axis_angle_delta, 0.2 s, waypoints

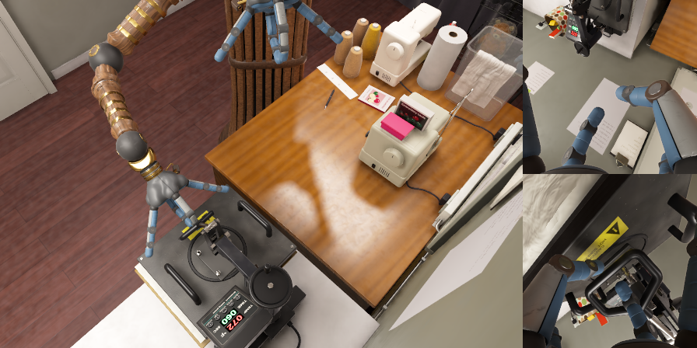R 863 -297 1096, 55 50 -67, 50 44 74, 32, tips 0 -26 179, 144 0 159, 0 25 179, -146 0 158. L 625 -30 1504, 74 11 -67, -66 -10 -74, 32, tips 0 26 179, 146 0 157, 0 -26 179, -146 0 157. Camera 1351 -124 2146, -52 3 -85, 7 100 0

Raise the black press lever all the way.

right position: 0.8 0.6 -0.9; rotation: -0.42 -0.44 -0.79 0.2; gripper: 3.2; thumb: 0.0 0.0 0.0; index: 0.2 0.0 -0.2; middle: 0.0 0.0 0.0; ring: 0.1 0.0 0.0
left position: -0.1 0.0 0.0; gripper: 3.2; thumb: 0.0 0.1 0.1; index: 0.0 0.0 0.0; middle: 0.0 0.0 0.0; ring: 0.0 0.0 0.0
